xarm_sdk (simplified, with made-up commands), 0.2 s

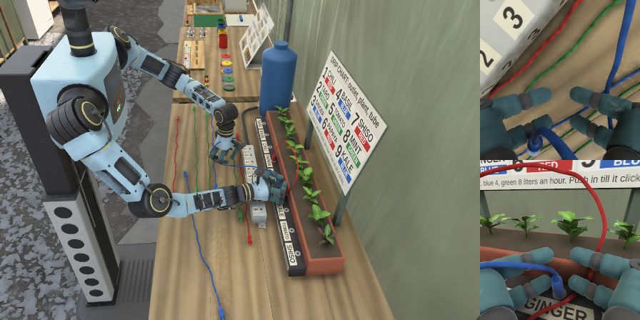R 653 -68 77, 97 25 -1, 25 -97 2, 16, tips 19 -14 109, 19 18 109, -19 17 109, -19 -18 110. L 450 135 22, 0 1 -100, -70 -71 0, 18, tips 18 18 111, 19 -16 109, -19 -16 109, -19 19 111. Base. Camera 376 -958 926, 9 77 -63, 100 -9 3
right.set_servo_cartesian([652.6, -68.3, 77.2, 103.5, -88.8, 90.8])
right.set_gripper_position(120)
right.move_thumb(18.6, -14.0, 108.8)
right.move_index(18.6, 18.0, 109.0)
right.move_middle(-18.6, 17.2, 108.9)
right.move_ring(-18.6, -17.6, 109.5)
left.set_servo_cartesian([450.0, 135.0, 22.4, -179.8, 0.2, -44.5])
left.set_gripper_position(134)
left.move_thumb(18.4, 17.6, 110.9)
left.move_index(18.6, -16.3, 108.9)
left.move_middle(-18.6, -16.3, 109.0)
left.move_ring(-18.6, 19.4, 110.7)
base.move(0.0, 0.0, 0.0)

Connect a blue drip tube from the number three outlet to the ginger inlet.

right.set_servo_cartesian([653.1, -68.3, 77.5, 126.0, -89.0, 68.3])
right.set_gripper_position(127)
right.move_thumb(18.6, -15.5, 108.8)
right.move_index(18.6, 17.9, 109.2)
right.move_middle(-18.6, 18.0, 109.0)
right.move_ring(-18.6, -17.6, 109.1)
left.set_servo_cartesian([455.3, 135.1, 25.8, -180.3, 0.1, -35.0])
left.set_gripper_position(123)
left.move_thumb(18.4, 16.1, 110.1)
left.move_index(18.6, -16.2, 108.8)
left.move_middle(-18.6, -15.6, 109.0)
left.move_ring(-18.6, 21.3, 111.4)
base.move(-0.1, 0.1, 0.0)
